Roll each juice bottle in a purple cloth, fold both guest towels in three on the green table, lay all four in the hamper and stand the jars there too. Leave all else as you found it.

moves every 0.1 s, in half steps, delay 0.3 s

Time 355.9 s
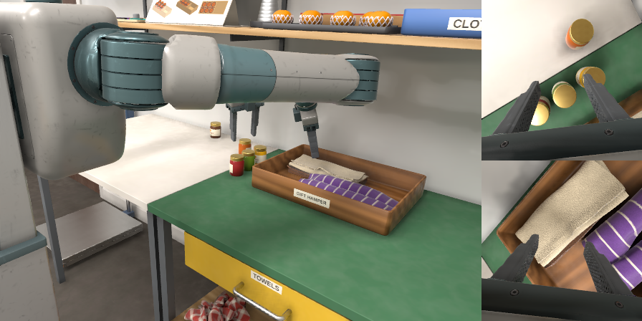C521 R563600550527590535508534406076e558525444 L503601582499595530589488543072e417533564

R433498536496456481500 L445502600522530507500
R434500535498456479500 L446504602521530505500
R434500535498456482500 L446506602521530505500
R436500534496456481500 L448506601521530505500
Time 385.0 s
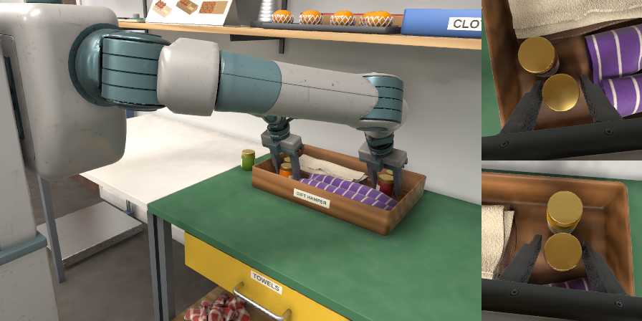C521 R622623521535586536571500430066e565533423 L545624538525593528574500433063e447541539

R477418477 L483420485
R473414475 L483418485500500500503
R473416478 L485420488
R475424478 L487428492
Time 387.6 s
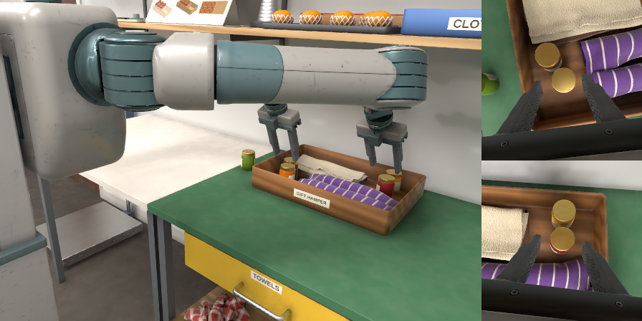C521 R615602515535587536571500430074e568520411 L540604536525593528574500433066e443530545

R401482432 L414496583493500504500
R402482431500500500504 L414498583495500506500
R402482431 L414498583495500506500
R402484431500500500504 L412496584495500506504
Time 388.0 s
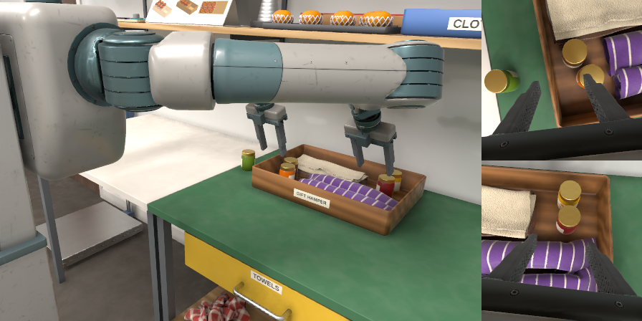C521 R601600504536586536571500429082e570517399 L528603549523594525574499433072e431528556

R402482431e496492440 L412496584495500506500
R407484435 L417496581495500506500
R431488452 L438496559
hold
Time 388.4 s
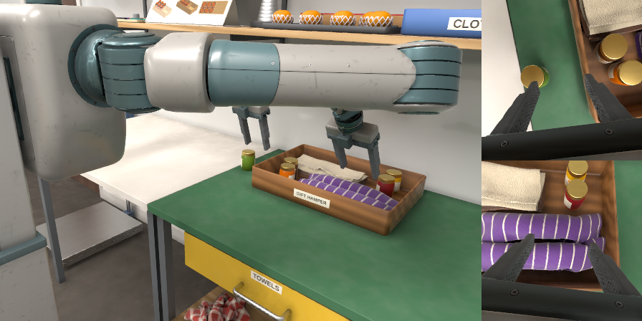C521 R588598495536586536571500429090e569517390 L516603560520595522574500433076e421528563

hold
L495498503500500500500
R496498498
L496498501
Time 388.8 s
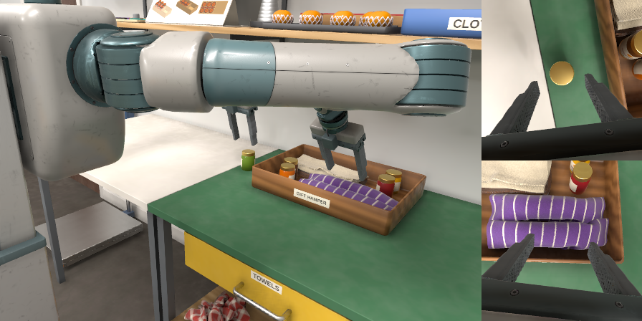C521 R578596488536586536571500430090e569516382 L507603569519596520574500433076e411527568

hold
hold
L502522503
L507544507500500500497
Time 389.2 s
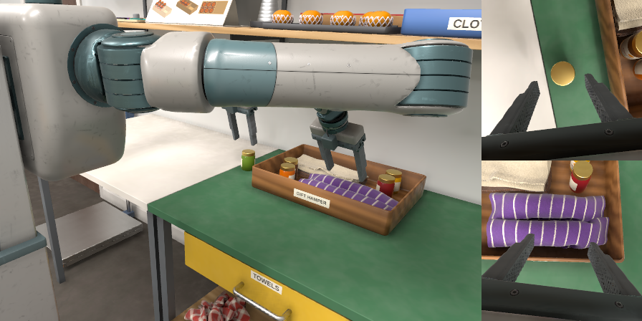C521 R577597487536586536571500429090e569516382 L507603569519596520574500433076e410527568

L511564509
L513570513
L512568511
L511566512500500500497
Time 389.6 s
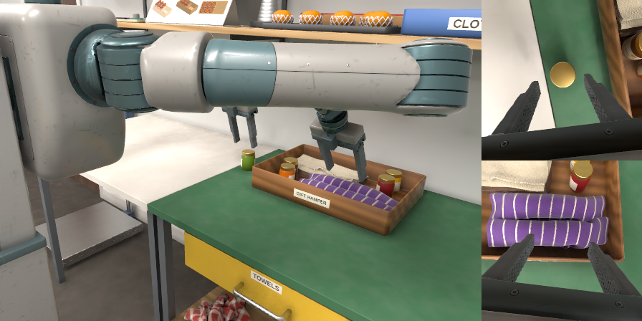C521 R577597487536586536571500429090e569516382 L508607570518596520574500433073e411529568

L509562513
L508558512
L506540508
L502522503e509510492
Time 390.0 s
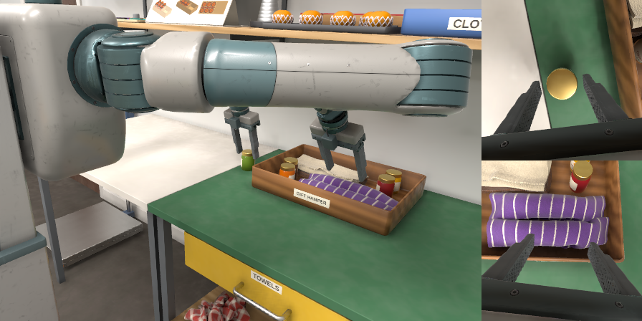C521 R577597487536586536571500430090e569516382 L510618572518596520574500433070e414536566

hold
L500500500501500497494
L497498499
hold
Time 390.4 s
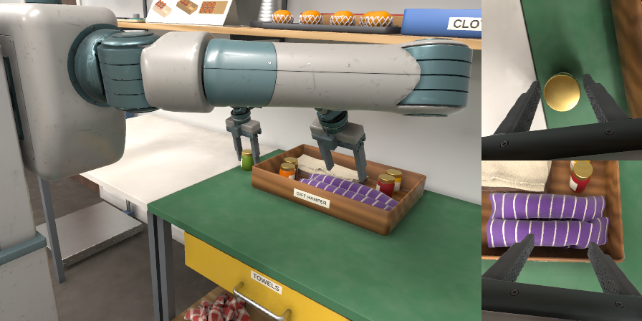C521 R577597487536586536571500430090e569516382 L511625574518596520574500433070e416540564

hold
hold
L497498499500500500494
hold
